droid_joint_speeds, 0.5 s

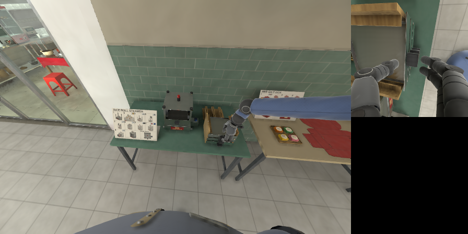R joints 91 51 -120 106 -54 -17 -38, 737 -343 187, 21 0 -98, -98 1 -21, 54, tips 0 -39 177, 15 38 178, -15 38 178. Torso joints 898. Base. Camera 137 0 976, 70 7 -71, 10 -100 -1

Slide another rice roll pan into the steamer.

[-0.09, -0.03, 0.00, -0.07, 0.07, -0.03, -0.05, 0.65, 0.000, 0.000, 0.000, 0.000, 0.000, 0.000, 0.000, 0.000, 0.000, 0.000, 0.000, 0.000, 0.000]
